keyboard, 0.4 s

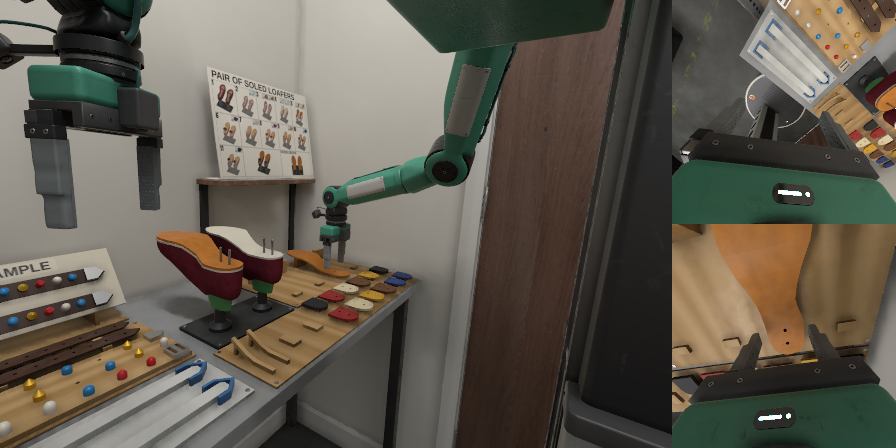R 8 307 1023, 0 100 0, 54 0 84, 70. L -226 52 336, 0 100 0, 7 0 100, 110. Base. Camera 353, 1 18 98, 100 -5 0

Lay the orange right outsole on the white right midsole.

R> a1 f22
